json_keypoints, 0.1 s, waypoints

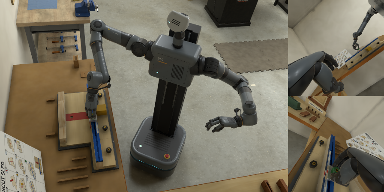R 515 -320 144, 2 0 -100, 97 26 2, 18, tips 16 30 123, 25 63 124, 6 66 125, -13 41 58. L 368 343 206, 38 -55 -74, -43 61 -67, 49, tips 17 -14 123, 27 -79 124, 6 -79 124, -13 -40 67. Base. Camera 1444 259 1454, -66 -20 -72, -37 92 8
{"right": {"points": [512.5, -320.6, 263.8, 497.0, -325.0, 143.4, 533.7, -315.0, 144.3], "thumb": [16.3, 29.6, 122.9], "index": [24.9, 62.6, 124.3], "middle": [5.6, 65.9, 125.0], "ring": [-13.3, 40.9, 58.2]}, "left": {"points": [322.4, 409.5, 295.0, 353.0, 364.1, 182.9, 382.7, 322.6, 228.7], "thumb": [17.0, -14.2, 123.4], "index": [26.5, -79.5, 124.5], "middle": [5.6, -79.1, 124.2], "ring": [-13.1, -40.4, 66.9]}, "base": [0.0, 0.0, 0.000]}

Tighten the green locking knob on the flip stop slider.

{"right": {"points": [514.2, -319.7, 263.8, 507.1, -315.5, 143.4, 528.8, -326.7, 144.3], "thumb": [20.4, 56.6, 111.9], "index": [23.9, 46.8, 118.5], "middle": [5.6, 48.4, 117.0], "ring": [-13.3, 41.3, 57.7]}, "left": {"points": [322.8, 410.1, 294.7, 353.3, 365.1, 182.2, 383.3, 323.0, 228.7], "thumb": [17.0, -14.1, 123.4], "index": [26.2, -78.9, 124.5], "middle": [5.6, -79.0, 124.1], "ring": [-13.1, -40.4, 67.0]}, "base": [0.1, 0.0, 0.000]}
